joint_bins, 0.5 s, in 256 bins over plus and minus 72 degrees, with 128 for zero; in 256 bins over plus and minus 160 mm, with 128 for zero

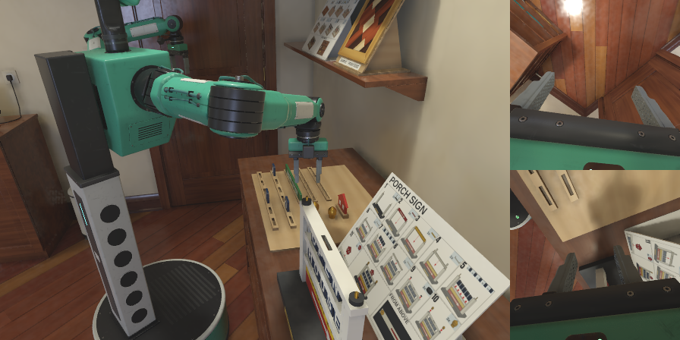R joints 62 104 -76 123 -95 81 -22, 332 -551 224, -8 -8 -99, 69 -73 0, 52. L joints 128 69 -111 115 108 -98 44, 477 375 434, 0 0 -100, 0 100 0, 110. Torso joints 671. Base. Camera -369 -1130 705, 58 68 -44, 74 -67 -5

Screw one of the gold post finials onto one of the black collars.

121 102 124 111 119 113 148 120 128 128 128 128 128 128 128 255 128 128 128 128
